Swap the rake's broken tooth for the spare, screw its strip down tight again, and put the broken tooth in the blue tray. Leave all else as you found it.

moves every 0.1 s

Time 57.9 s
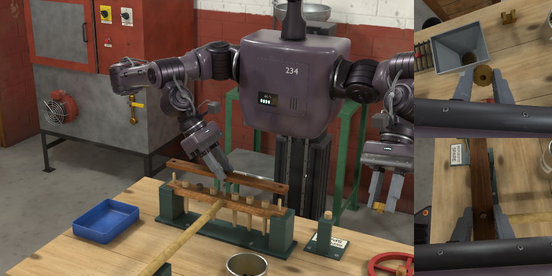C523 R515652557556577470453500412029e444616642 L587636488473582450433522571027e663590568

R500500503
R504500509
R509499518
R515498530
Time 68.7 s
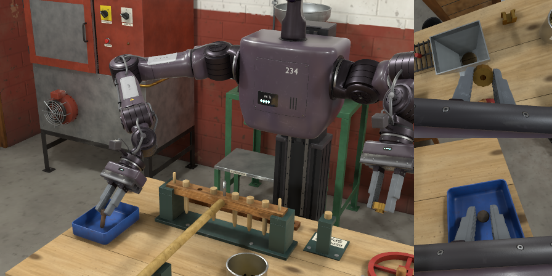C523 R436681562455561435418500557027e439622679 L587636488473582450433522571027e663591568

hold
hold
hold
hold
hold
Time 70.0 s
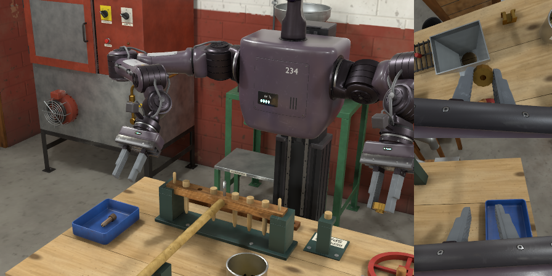C523 R453654559467564430409499542035e438614672 L587637488473582450433522571027e663591568

R545474491502487500500
R549481491502487500500
R552488491503486500500
R553493490503485500500e506491469
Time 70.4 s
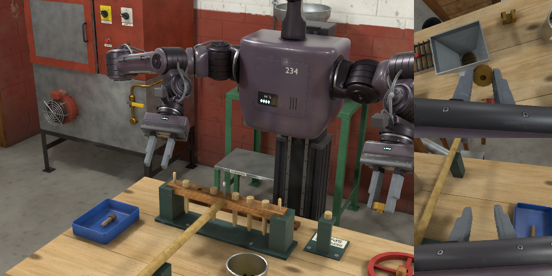C523 R475644554482566427402497522032e439611659 L587636488473582450433522571027e663591568

R553498490502486500500
R554500491502486500500
R554502492502485499500e510489472
R554501491502485499500e512485473
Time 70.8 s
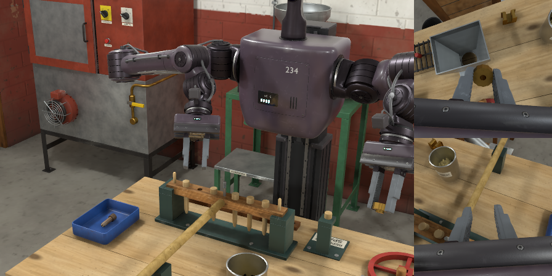C523 R499644550498569427400497500032e443606645 L587637488473582450433522571027e663590568

R553500492503485500500e515492469
R553501492503485500500e517497468
R554501492502486500500
R554501493502486500500
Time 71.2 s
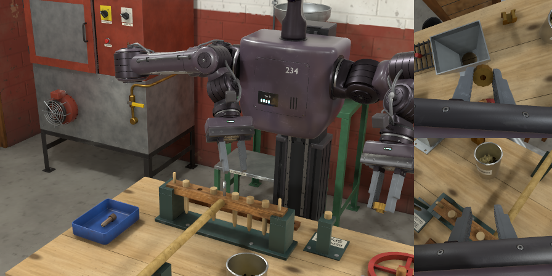C523 R520644546512572431402497480032e451603631 L587636488473582450433522571027e663590568

R553501493502485500500
R553501492502485499500
R552504493502486499500
R552507493502488500500
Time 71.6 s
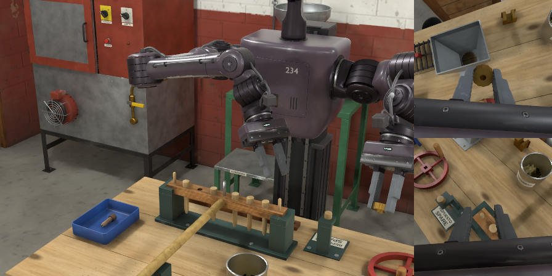C523 R547645541529574439410499456032e462603618 L587637488473582450433522571027e663590568

R551511493502490500500
R549515493501491500500
R542519494500493500500
R534519495500496499500
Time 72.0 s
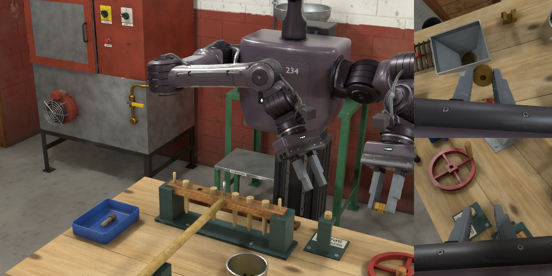C523 R566650538536576445417500445032e477605607 L587637488473582450433522571027e663590568

R523516497
R513511499
R506506501
hold
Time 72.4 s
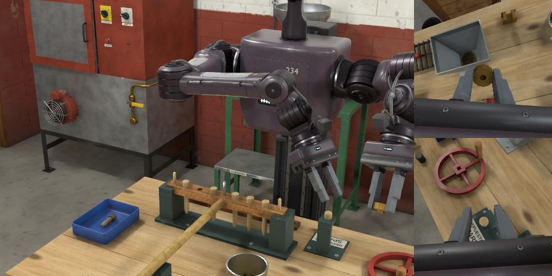C523 R576656536537576446418500443032e482607604 L587637488473582450433522571027e663590568

hold
hold
hold
R499509502
R499518503
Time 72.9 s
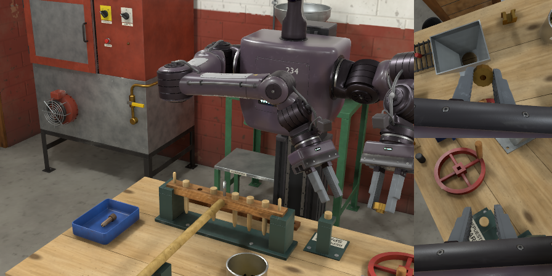C523 R576657536537575446418500443032e482608604 L587636488473582450433522571027e663590568

R500522504
R500521503
R500518503
R499513502
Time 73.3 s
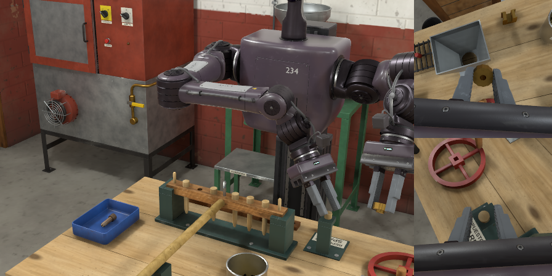C523 R576667537537576446418500443032e481613604 L587637488473582450433522571027e663590568

R500507502
hold
hold
R500500501500499500468
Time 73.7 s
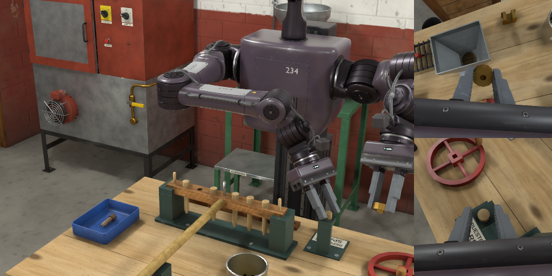C523 R576669537537576446418500443032e481614605 L587636488473582450433522571027e663590568

hold
R499500501
hold
hold
